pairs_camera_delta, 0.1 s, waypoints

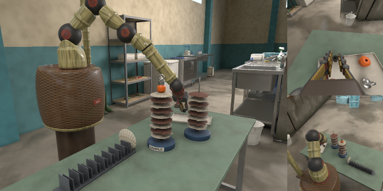R 283 88 1439, 32 53 78, 90 9 -43, 19. Base. Camera 490, -2 -97 -24

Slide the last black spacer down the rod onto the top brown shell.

position x=+2 y=-58 z=-29 rotation rx=-0.6 ry=+5.3 rz=+5.6 grip=-9 | base forward=-1 left=-1 turn_left=+0.0
